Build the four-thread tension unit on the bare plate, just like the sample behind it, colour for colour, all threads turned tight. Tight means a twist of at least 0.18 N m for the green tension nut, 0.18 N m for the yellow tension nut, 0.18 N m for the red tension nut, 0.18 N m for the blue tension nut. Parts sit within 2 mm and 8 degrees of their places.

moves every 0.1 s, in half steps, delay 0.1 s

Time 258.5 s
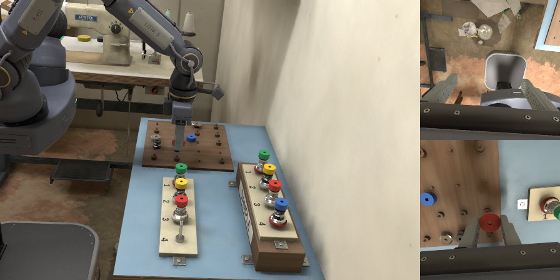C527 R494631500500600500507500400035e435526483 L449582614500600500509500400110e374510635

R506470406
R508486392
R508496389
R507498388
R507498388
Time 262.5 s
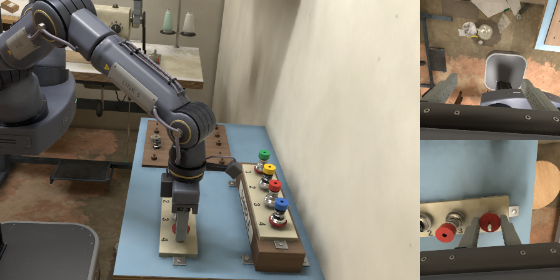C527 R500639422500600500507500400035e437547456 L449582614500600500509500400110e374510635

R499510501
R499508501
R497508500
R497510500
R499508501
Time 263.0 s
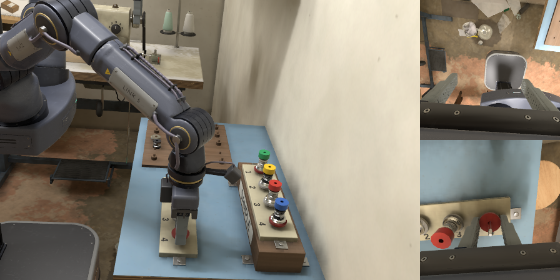C527 R500642422500600500507500400035e438549455 L449582614500600500509500400110e374510635

R499504501
hold
hold
R499498501500500500510
R499498501500500500505
hold
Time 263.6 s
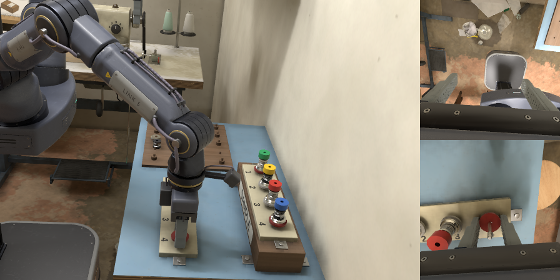C527 R500644422500600500507500400035e438550455 L449582614500600500509500400110e374510635

hold
hold
R499484501
R499462501
R499440507e483474503
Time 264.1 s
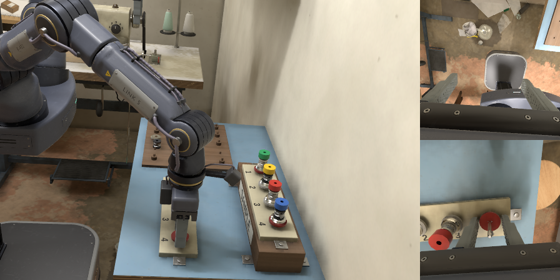C527 R500642422500600500507500400040e438549455 L449582614500600500509500400110e374510635

R499424518
R499432545
R500454579
R499478600
R502490609
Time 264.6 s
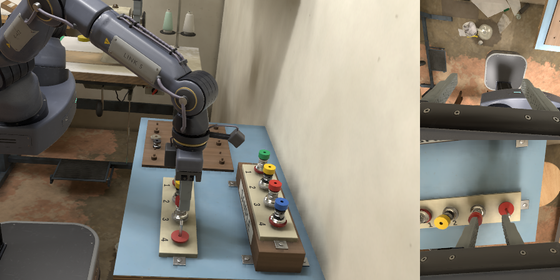C527 R501627434500600500507500400040e434539460 L449582614500600500509500400110e374510635

R502498612
R502500609
R502498612
R500496608
R502498609
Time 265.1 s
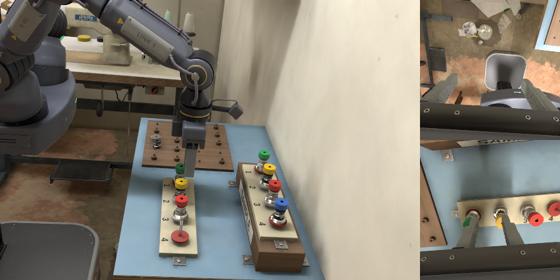C527 R502627464500600500507500400040e433531470 L449582614500600500509500400110e374510635

R502500609
R502500609
R502498612
R502498612
R500498610
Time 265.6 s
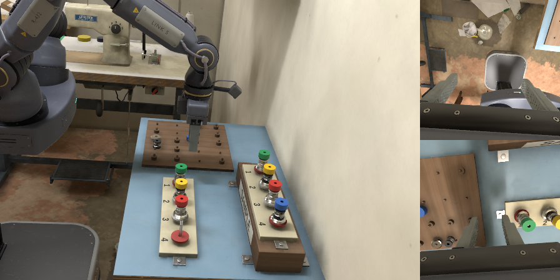C527 R503627490500600500507500400040e436528481 L449582614500600500509500400110e374510635

R502498609
R502498609
R502498609
R502498609
R502500606e523516549
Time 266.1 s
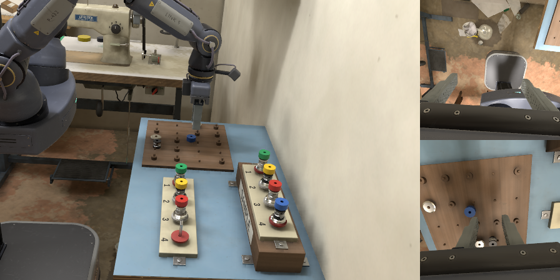C527 R503627520500600500507500400040e441528494 L449582614500600500509500400110e374510635

R502502606
R502506603
R501514595
R501528578
R500544558
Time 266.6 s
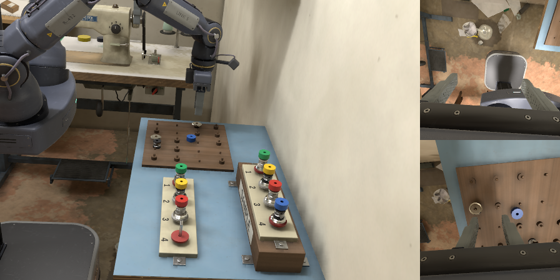C527 R504629550499600500507500400040e447533509 L449582615500600500509500400110e374510635

R500546533
R498540511
R499524499
hold
hold
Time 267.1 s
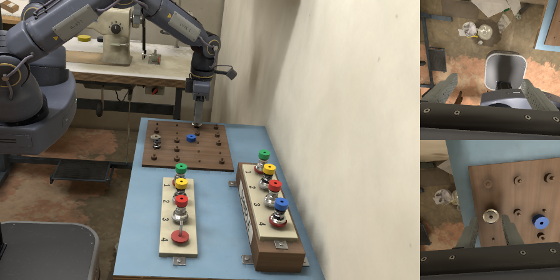C527 R505639556500600500507500400040e451539516 L449582615500600500509500400110e374510635

R499498499
hold
hold
hold
R498500496
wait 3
R499508499
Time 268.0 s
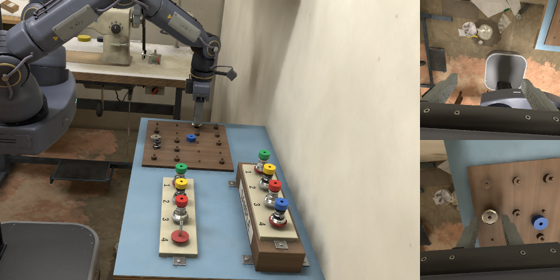C527 R505639555500600500507500400040e452539515 L449582615500600500509500400110e374510635

R499520499
R499524499
R499518499
hold
hold
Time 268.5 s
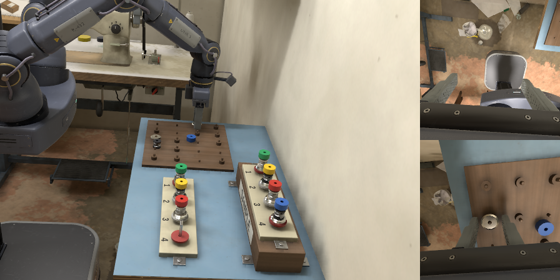C527 R505644555500600500507500400040e453541516 L449582615500600500509500400110e374510635

R497498500
hold
hold
hold
R499498499500500500484
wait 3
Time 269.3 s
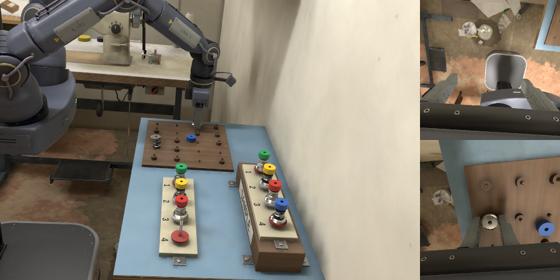C527 R505644555500600500507500400029e453541516 L449582615500600500509500400110e374510635

hold
R499500499501500499492
R499488499
R499466499
R498440493
R497422480
R496428452
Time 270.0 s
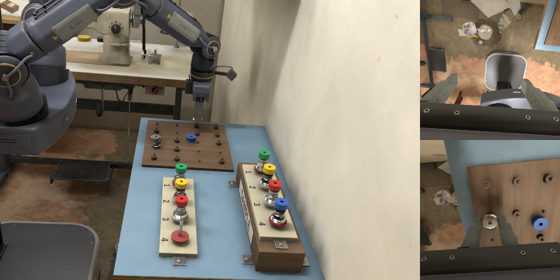C527 R505637555500600500507500400028e451538514 L449582615500600500509500400110e374510635

R496450422
R496474400
R494488390
R494496384
R495498386
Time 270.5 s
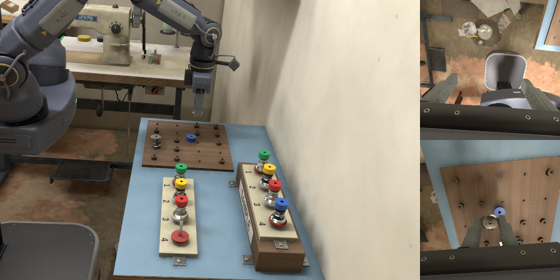C527 R504626534500600501507501400028e443529501 L449582614500600500509500400110e374510635

R495500386
R495500388
R494498390
R492498386
R494498384e484504450
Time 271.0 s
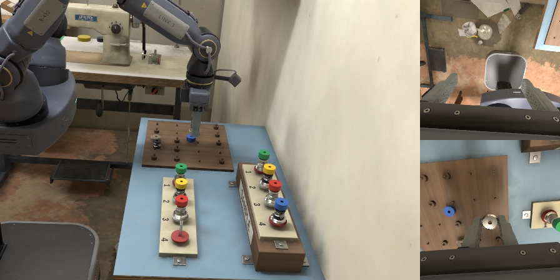C527 R503626504500600501507501400028e438527486 L449582614500600500509500400110e374510635

R495498388e487508452
R497498387497500500500e487510458
R494498387
R494498390
R494498390
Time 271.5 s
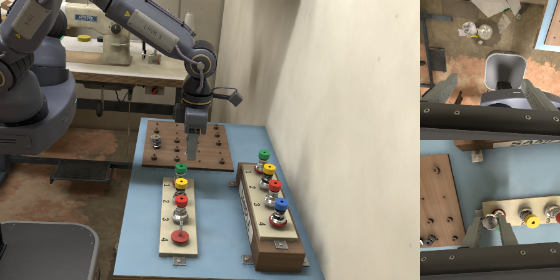C527 R502626476500600500507500400028e433529474 L449582614500600500509500400110e374510635

R495500388
R495500386
R494498387
R494498390
R494502398
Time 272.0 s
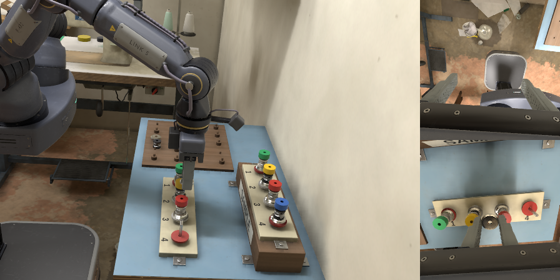C527 R501626442500600500507500400028e433535464 L449582614500600500509500400110e374510635

R494508407
R497516434
R498524468
R498520490
R499510499
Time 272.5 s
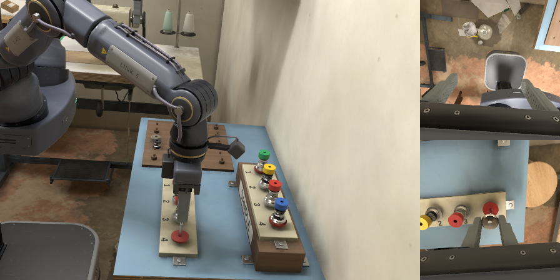C527 R500630422500600500507500400028e435544457 L449582614500600500509500400110e374510635

hold
hold
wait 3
R497496503
R499496504
hold
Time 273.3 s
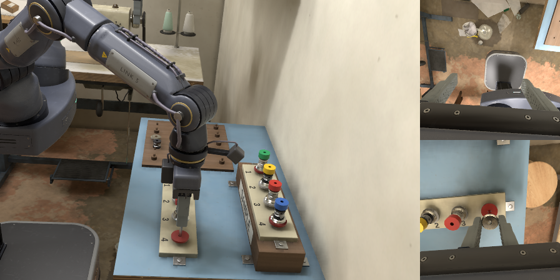C527 R500631422500600500507500400028e435544456 L449582614500600500509500400110e374510635

hold
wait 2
R497502500
R497506500
R497510503
R497510503
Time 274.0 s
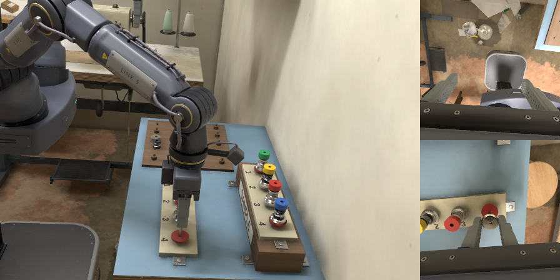C527 R500632422500600500507500400028e436545456 L449582614500600500509500400110e374510635

R499510501
R497508500
R499508501
R499510501
R499510501
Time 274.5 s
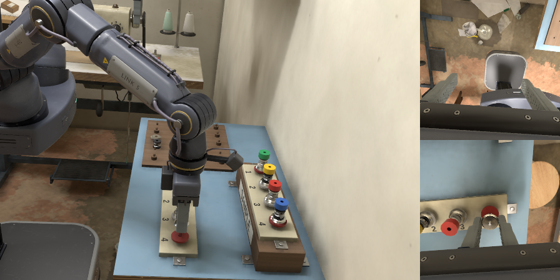C527 R500635422500600500507500400028e436546456 L449582614500600500509500400110e374510635

R497508500
R496508502
R497510503
R499510501
R499508501
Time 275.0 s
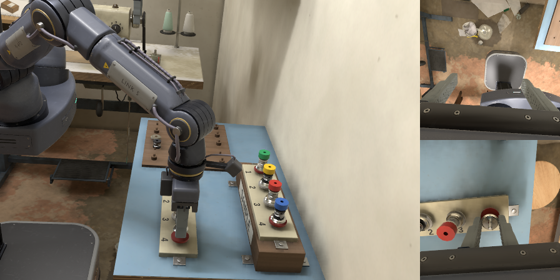C527 R500638422500600500507500400028e437547455 L449582614500600500509500400110e374510635

R499508501
R499510501
R499510501
hold
hold
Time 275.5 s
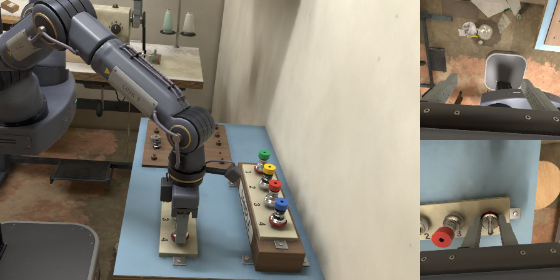C527 R500641422500600500507500400028e438548455 L449582614500600500509500400110e374510635

hold
R497498500501500499511
hold
R499498501500500500500
hold
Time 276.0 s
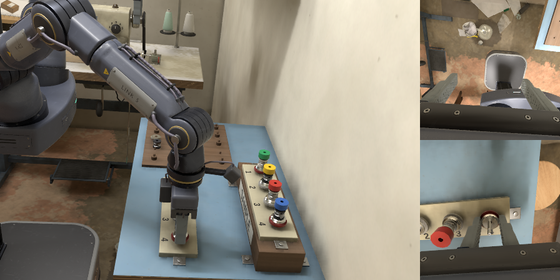C527 R500642422500600500507500400037e437549455 L449582614500600500509500400110e374510635

hold
hold
R497490500
R497470500
R496450507500502500500
R495434523500504500500
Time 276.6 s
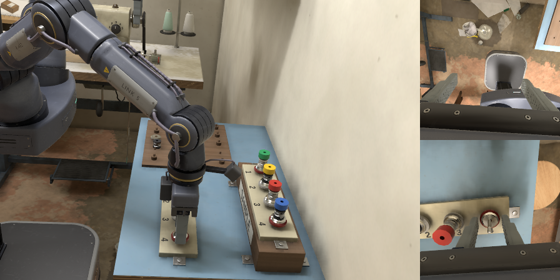C527 R500640422500600500507500400039e437548455 L449582614500600500509500400110e374510635

R489436544500506500500
R481456573500508500500
R476480596500512500500
R476494604500516500500
R475496605500518500500
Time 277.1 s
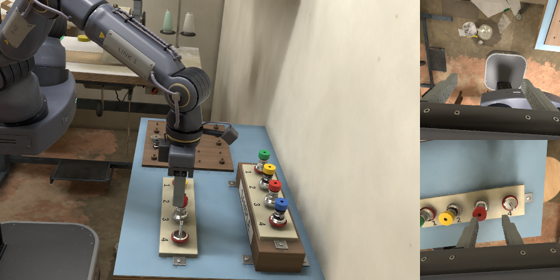C527 R498627434500600500502500400039e431534462 L449582614500600500509500400110e374510635

R475498605500520500500
R475498603501518501500
R473498604501518501500
R475498603500518500500
R475498605500520500500
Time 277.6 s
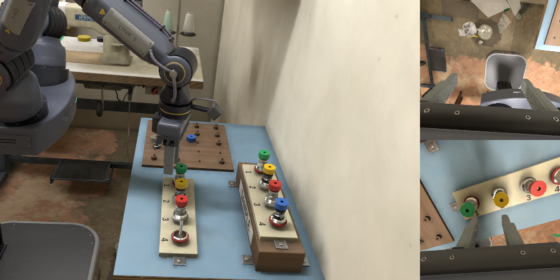C527 R491627464500600500483500401039e426524472 L449582614500600500509500400110e374510635

R475498603500518500500
R475498605501518501500e495486526
R475498603503520500500
R475500605501520499500
R475500603500518500500
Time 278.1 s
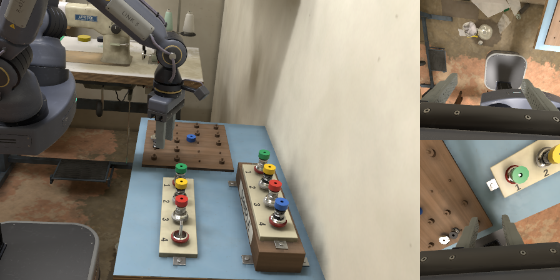C527 R485627492500600500466500406039e424519481 L449582614500600500509500400110e374510635

R476502601500518500500
R476506598501518501500
R477512591501518501500
R480524577500518500500
R485538557501516499500
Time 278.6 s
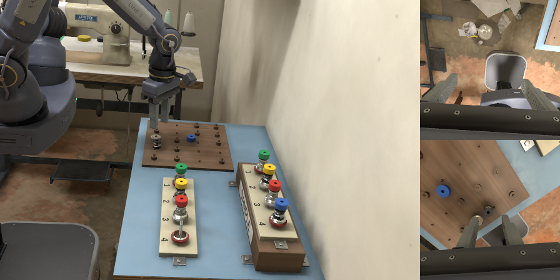C527 R478628519500600500450500413039e427518492 L449582614500600500509500400110e374510635

R490546537501514499500
R496540516500510500500
R497528503
R499514499
hold
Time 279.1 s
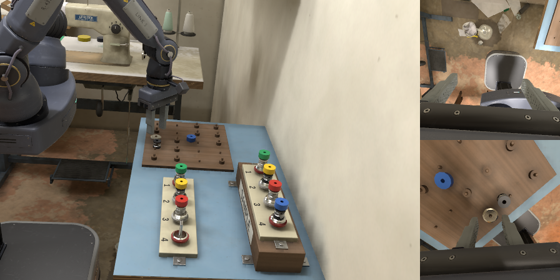C527 R477638528500600499441499419039e433521500 L449582615500600500509500400110e374510635

hold
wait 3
R497500497
hold
hold
R500498500
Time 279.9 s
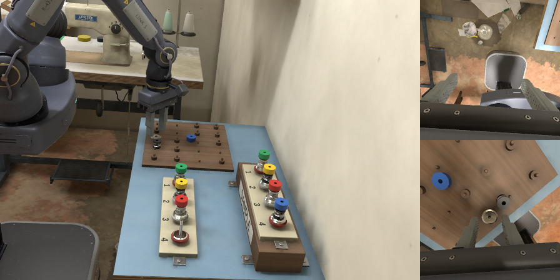C527 R476639528500600500442500419039e434521500 L449582614500600500509500400110e374510635

hold
R499502499
R499514499
R499522499
R499520499
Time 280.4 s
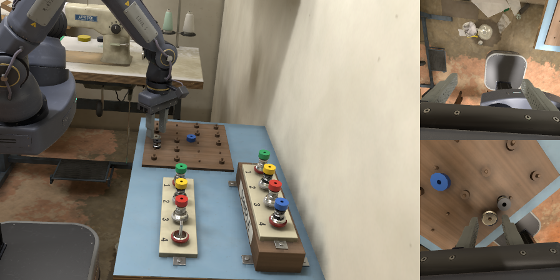C527 R477640527500600500442500419039e434522500 L449582614500600500509500400110e374510635

R497514500
R497508500
hold
hold
R499498499501502499484
hold
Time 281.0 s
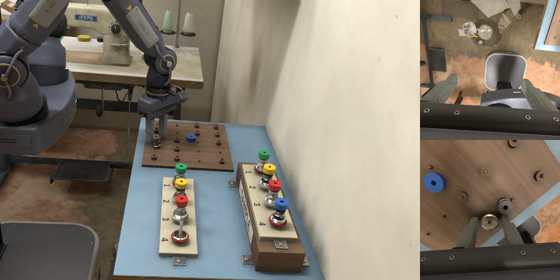C527 R476644527500600499442500419039e437523501 L449582614500600500509500400110e374510635

R497498500500500500500
hold
hold
hold
R500498500
R499480499500500500492
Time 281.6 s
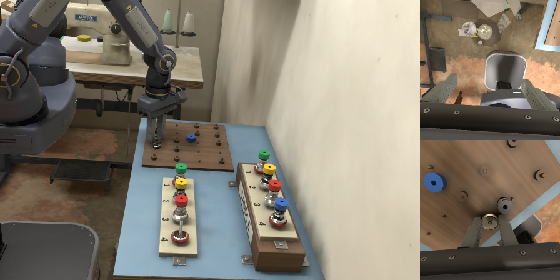C527 R476644528500600500441500419029e436523501 L449582614500600500509500400110e374510635

R499458499
R501436490500498500500
R505422474500494500500
R510436446500490500500
R516456419500486500500
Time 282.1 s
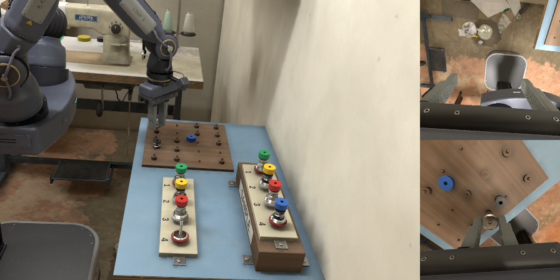C527 R477632525500600500443500418028e429518496 L449582615500600500509500400110e374510635

R521478399500482500500
R522492392500478500500
R524498390500478500500
R524498388500476500500
R522498389499476499500
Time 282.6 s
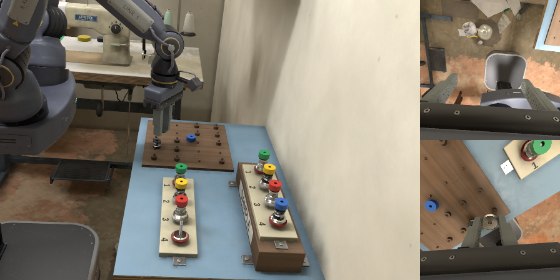C527 R483626499500600501457501410028e423518484 L449582614500600500509500400110e374510635

R522498389499476499500
R524500393499478499500
R525500389499476501500
R524500390499476501500
R524498390499476499500
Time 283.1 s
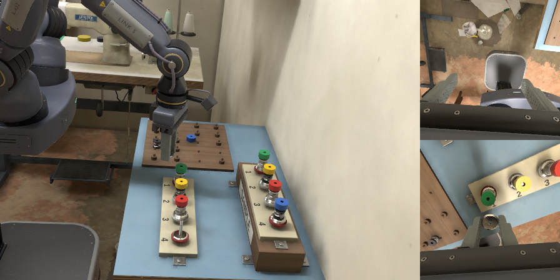C527 R490626470500600500478500402028e425523474 L449582614500600500509500400110e374510635

R522498392499476499500e514534456
R522498392500476500500
R524500390500480500500
R524500396499484499500
R518504405499486499500
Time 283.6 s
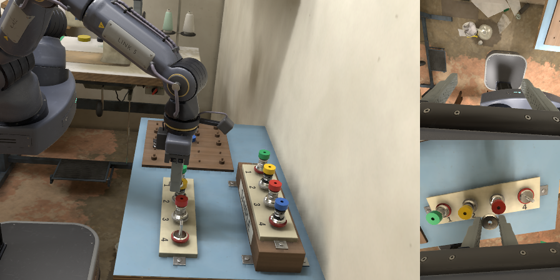C527 R496626443499600501497501400028e430533463 L449582614500600500509500400110e374510635

R515510418499490499500
R511518444499494499500
R505524474
R500518494
hold
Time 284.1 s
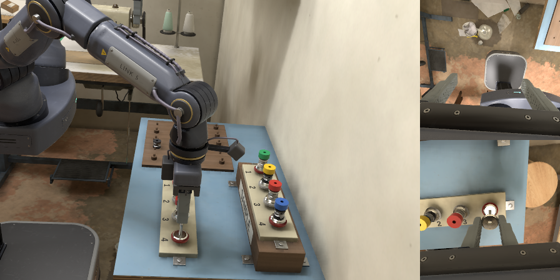C527 R500630422500600500507500400028e435544456 L449582614500600500509500400110e374510635

hold
hold
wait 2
R499498504
hold
hold
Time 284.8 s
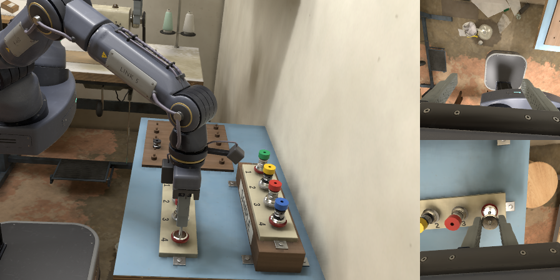C527 R500631422500600500507500400028e435544456 L449582614500600500509500400110e374510635

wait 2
R499500501
R497504503
R497508503
R497510500
R497510500
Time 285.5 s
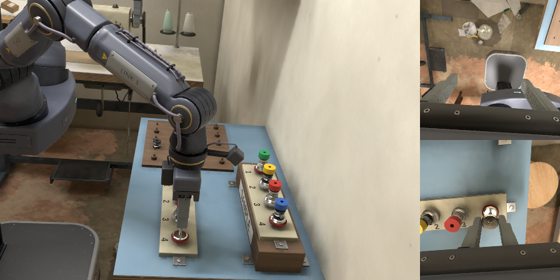C527 R500633422500600500507500400028e436544456 L449582614500600500509500400110e374510635

R499510501
R497510503
R499510501
R499508501
R499508501
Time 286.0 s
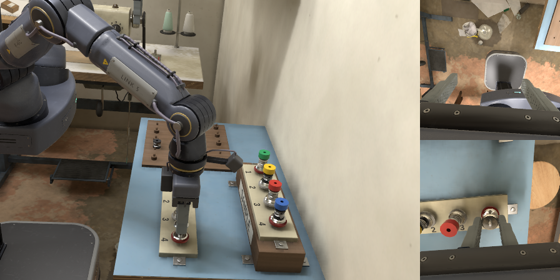C527 R500636422500600500507500400028e436546456 L449582614500600500509500400110e374510635

R497508500
R497508500
R499510501
R499510501
R499510501
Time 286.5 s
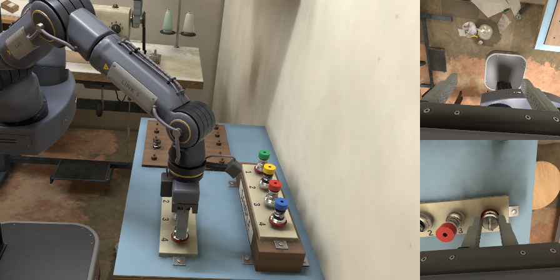C527 R500639422500600500507500400028e437547455 L449582614500600500509500400110e374510635

R497506503
R497502503
R497498500
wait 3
R499498501500500500510
R499498501500500500505
hold
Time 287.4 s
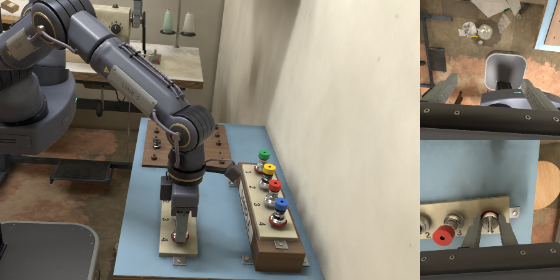C527 R500641422500600500507500400028e437548455 L449582614500600500509500400110e374510635

hold
hold
hold
R499490501
R499470501
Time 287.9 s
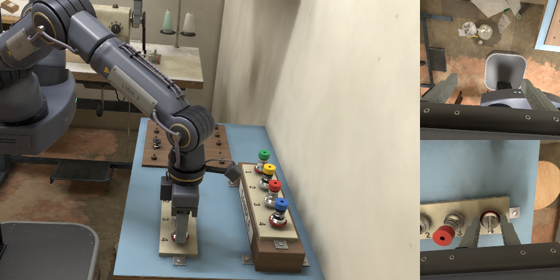C527 R500641422500600500507500400033e437548455 L449582614500600500509500400110e374510635

R497450509
R492436529500502500500
R486440553500506500500
R480462577500508500500
R476484596500510500500
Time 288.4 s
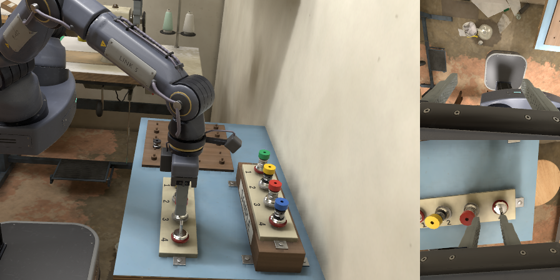C527 R499628430500600500504500400033e433539459 L449582614500600500509500400110e374510635

R473494604500514500500
R473498604500516500500
R475498605501516501500
R475498603501514501500
R475498605500514500500
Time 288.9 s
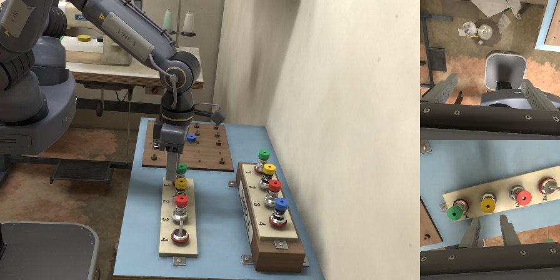C527 R492627458500600500491500400033e427527469 L449582614500600500509500400110e375510635

R473498604500516500500
R473498604500516500500
R475498603501516499500
R475498605503516500500
R475500605501516501500
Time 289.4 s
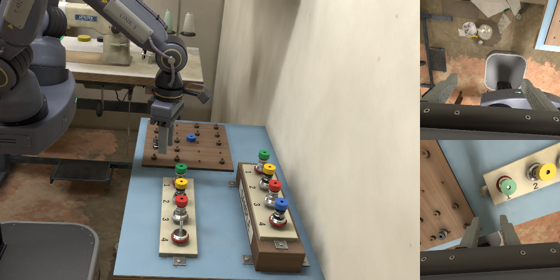C527 R486627485501600500477500403033e424520478 L449582614500600500509500400110e375510635

R475502605500516500500
R476504598500516500500
R476512593501516501500e514500529
R480524580501514501500
R486540558501512499500
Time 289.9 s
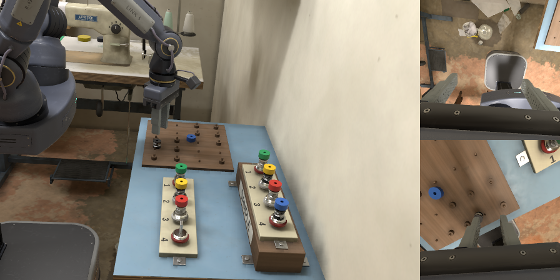C527 R480629512500600500463500407033e426518487 L449582614500600500509500400110e375510635

R488548539501510499500
R493542516500508500500
R496528504500506500500
R499512499
R499502499
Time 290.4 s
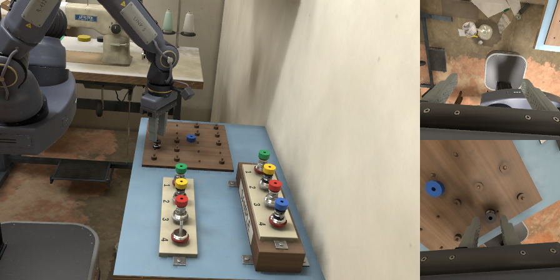C527 R478639519500600500456500410033e432521494 L449582614500600500509500400110e374510635

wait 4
R499498499
hold
R499500499
R499500499
hold
hold
R499506499
R499516499
